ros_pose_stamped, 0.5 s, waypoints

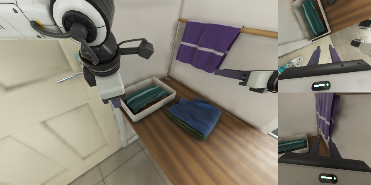R 557 -364 226, 90 22 -37, 20 -97 -9, 35. L 407 80 211, 34 6 -94, -88 -33 -34, 38. Base. Head 0 42. Camera 154 0 468, 74 0 -67, 0 -100 0
right_pose: {position: {x: 0.5571, y: -0.3638, z: 0.2262}, orientation: {x: -0.826, y: -0.059, z: -0.552, w: 0.096}}
right_gripper: {position: 0.0350}
left_pose: {position: {x: 0.4072, y: 0.0800, z: 0.2111}, orientation: {x: -0.806, y: 0.565, z: -0.125, w: 0.123}}
left_gripper: {position: 0.0380}
base: {forward: 0.0000, left: 0.0000, turn_left: 0.000}
head: {pan: 0.000, tilt: 0.734}

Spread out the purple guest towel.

right_pose: {position: {x: 0.6110, y: -0.3537, z: 0.2016}, orientation: {x: -0.827, y: -0.060, z: -0.551, w: 0.096}}
left_pose: {position: {x: 0.4073, y: 0.0799, z: 0.2111}, orientation: {x: -0.807, y: 0.565, z: -0.124, w: 0.123}}
base: {forward: -0.0002, left: 0.0000, turn_left: 0.000}
head: {pan: -0.002, tilt: 0.733}
